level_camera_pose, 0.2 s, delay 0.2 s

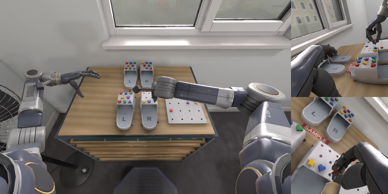R 52 502 385, 0 100 1, -1 -1 100, 4, tips 15 35 125, 24 54 126, 6 55 126, -10 41 62, -21 40 56. L -298 467 433, 65 76 -8, -67 53 -52, 96, tips 15 23 117, 21 -116 118, 4 -117 119, -12 -117 115, -28 -114 95. Base. Head 0 52. Camera 623, 0 79 61, 100 0 0
R513625346500600501499499600004t500500500i500500500m500500500r500500500l500500500 L426617358565576492433553448096t500500500i500500500m500500500r500500500l500500500 B500500500 E500500

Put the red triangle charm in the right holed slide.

R513628346500600501499499600000t501505499i499497499m500498500l501500500 Li500499499
